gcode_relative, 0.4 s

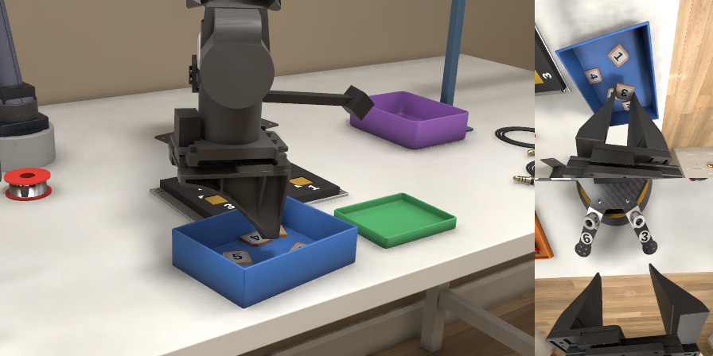R 398 -295 116, -4 4 -100, -4 100 4, 75. L 445 50 50, -2 -1 -100, 89 -46 -2, 24. Camera 943 -424 354, -68 64 -35, 68 74 3

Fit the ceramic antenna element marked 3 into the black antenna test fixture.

T2 G91 G1 X-71.3 Y27.4 Z19.2 A-4.7 B4.1 C9.2 S21.8
